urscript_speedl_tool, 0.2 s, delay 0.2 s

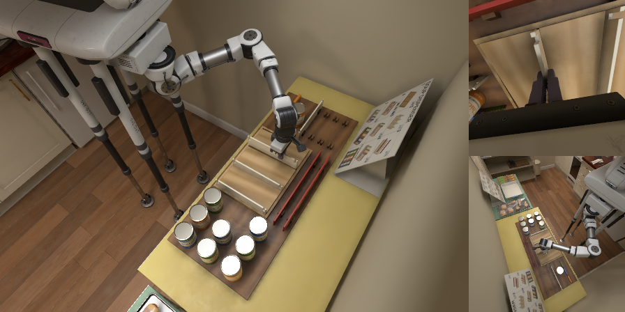R 125 1002 663, 0 100 0, -58 0 -82, 5. Base. Camera 1093, -5 83 55, 100 6 0

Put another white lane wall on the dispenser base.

speedl(in_tool([0.002, -0.004, 0.016, -0.01, -0.04, 0.00]), a=5)
rq_move(254)
set_base([0.000, 0.000, 0.00])
